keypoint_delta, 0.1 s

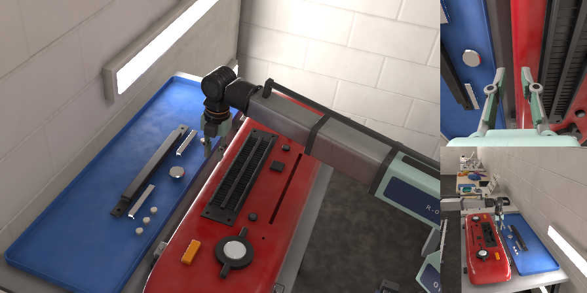R 37 901 1054, -1 100 0, 93 1 -38, 24. Base. Camera 1006, 4 64 77, 100 -6 0

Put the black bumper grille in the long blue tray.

R559488478502500501502500501
